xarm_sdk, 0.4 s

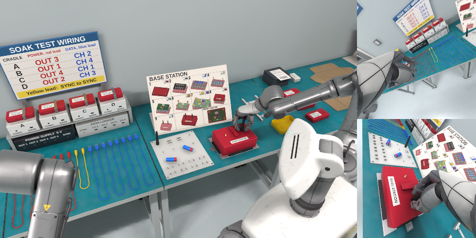R 582 -339 80, -2 0 -100, 83 56 -2, 17, tips 16 34 134, 26 67 135, 7 67 136, -11 44 70. L 438 513 389, 0 0 -100, -100 0 0, 0, tips 27 -85 103, 30 -114 134, 6 -44 70, -11 -41 63. Base. Camera -113 455 998, 65 -40 -65, -54 -84 -1
right.set_servo_cartesian([582.3, -339.2, 80.2, -179.1, -0.4, 124.1])
right.set_gripper_position(136)
right.move_thumb(15.9, 34.2, 134.2)
right.move_index(26.1, 67.1, 135.3)
right.move_middle(6.6, 66.9, 135.6)
right.move_ring(-10.8, 43.8, 69.9)
left.set_servo_cartesian([438.4, 512.8, 388.8, 179.9, -0.1, -90.0])
left.set_gripper_position(0)
left.move_thumb(27.1, -85.1, 102.6)
left.move_index(30.3, -114.4, 134.1)
left.move_middle(5.6, -43.6, 70.4)
left.move_ring(-10.6, -41.1, 63.4)
base.move(0.0, 0.0, 0.0)

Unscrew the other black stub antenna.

right.set_servo_cartesian([582.9, -338.8, 79.7, -180.0, 0.1, 86.9])
right.set_gripper_position(138)
right.move_thumb(16.4, 34.7, 134.2)
right.move_index(26.0, 66.9, 135.2)
right.move_middle(6.3, 67.3, 135.5)
right.move_ring(-10.8, 43.8, 71.0)
left.set_servo_cartesian([438.6, 511.8, 389.2, 179.9, -0.1, -90.0])
left.move_thumb(27.3, -85.5, 102.6)
left.move_index(31.1, -118.7, 131.9)
left.move_middle(6.3, -43.3, 69.6)
left.move_ring(-10.5, -40.2, 64.1)
